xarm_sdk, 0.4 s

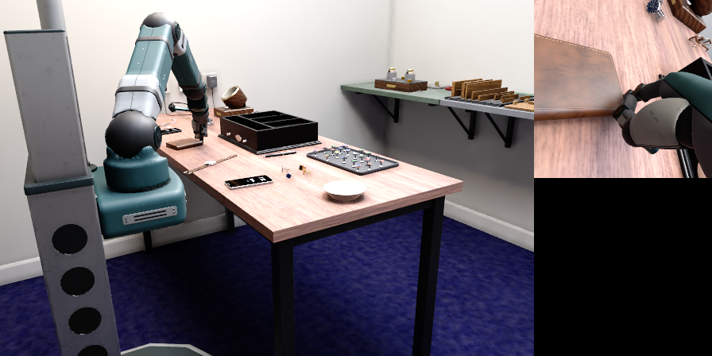R 380 589 19, -3 -6 -100, 49 87 -7, 0, tips 33 78 94, 28 108 123, 5 40 64. Base. Camera -80 -1011 419, 39 87 -31, 91 -42 -3
arm.set_servo_cartesian([379.8, 588.7, 18.6, -176.2, 0.1, 150.3])
arm.set_gripper_position(0)
arm.move_thumb(32.8, 78.1, 94.3)
arm.move_index(28.3, 108.4, 123.3)
arm.move_middle(5.3, 40.0, 63.9)
base.move(0.0, 0.0, 0.0)

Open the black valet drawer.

arm.set_servo_cartesian([366.8, 587.7, 54.2, -176.2, 0.1, 151.1])
arm.move_thumb(32.7, 78.1, 94.3)
arm.move_index(29.7, 110.7, 120.3)
arm.move_middle(5.3, 39.6, 64.0)
